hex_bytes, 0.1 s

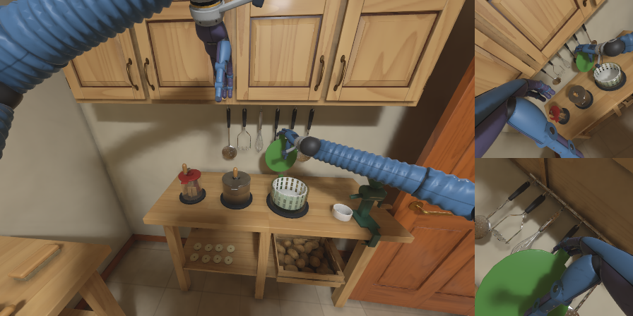R 252 327 834, -13 72 68, -14 -69 71, 116, tips 15 -27 139, 24 117 140, 6 111 142, -11 114 137. L -36 29 442, 0 100 0, -9 0 -100, 116, tips 15 27 139, 23 -111 142, 6 -111 142, -11 -111 137. Camera 633, 0 43 90, 100 0 0

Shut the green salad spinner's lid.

80B7B278F8008008000008008008008008008008008008008008008007FB8077FD800800801000800800800800800800800800800800800800
